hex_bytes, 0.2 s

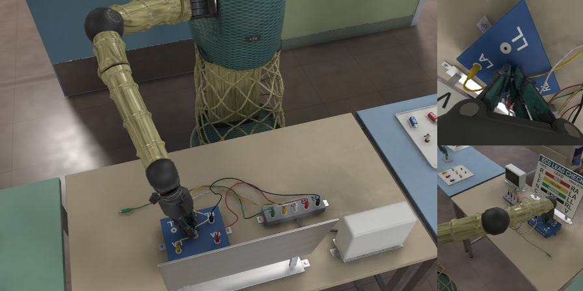R -120 1204 672, 26 95 -20, 57 1 82, 11. Camera 1275, -2 77 64, 100 3 0

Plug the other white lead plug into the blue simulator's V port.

7D57FE78B800800800FF6
